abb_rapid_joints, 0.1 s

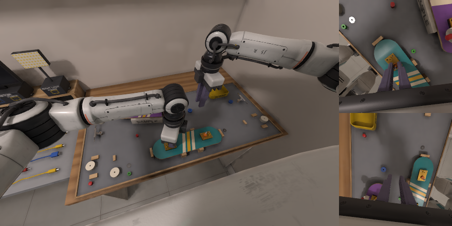R joints 86 52 -86 101 -92 91 -41, 470 -259 946, 0 0 -100, -100 0 0, 23. L joints 76 -3 -92 90 76 -89 153, 350 -93 867, 0 0 -100, 87 -50 0, 13. Torso joints 386. Base. Camera 142 -21 1348, 59 -17 -79, -28 -96 0
T_ROB_R: MoveAbsJ [86.0,51.8,-85.8,100.8,-92.2,91.3,-41.2], vmax, fine, tool0;
T_ROB_R: g_MoveTo 22.8;
T_ROB_L: MoveAbsJ [76.3,-2.7,-92.0,90.4,76.4,-89.0,153.4], vmax, fine, tool0;
T_ROB_L: g_MoveTo 13.3;
Set_torso [386.2];
Set_base [0.0,0.0,0.0];

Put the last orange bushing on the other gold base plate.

T_ROB_L: MoveAbsJ [75.7,-2.7,-92.5,90.1,75.7,-88.5,153.3], vmax, fine, tool0;
T_ROB_L: g_MoveTo 7.0;
Set_base [-0.2,0.0,0.0];
